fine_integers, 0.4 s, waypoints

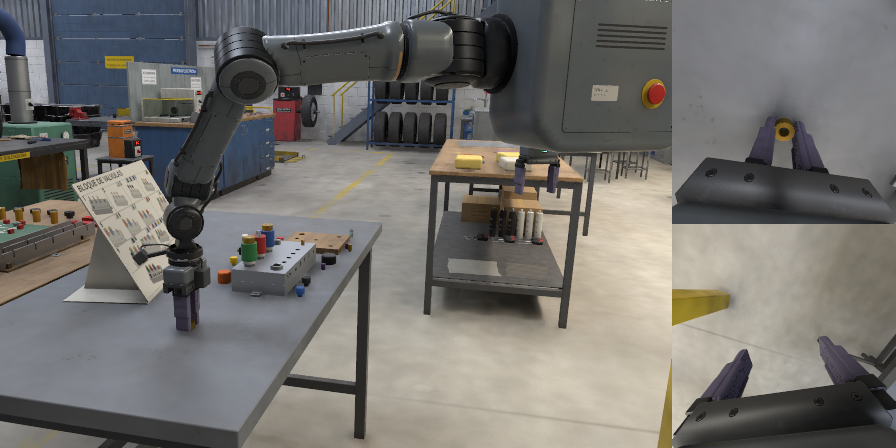R 518 -289 205, 0 0 -100, 0 100 0, 94. L 260 681 15, 0 0 -100, 87 -50 0, 26. Base. Camera -891 730 485, 93 -29 -23, -29 -96 2
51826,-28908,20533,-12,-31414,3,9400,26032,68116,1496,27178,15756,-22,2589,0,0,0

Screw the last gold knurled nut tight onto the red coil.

51812,-28930,20531,-13,-31416,1,9400,28416,66472,6707,23583,20763,21,1582,0,-3,1
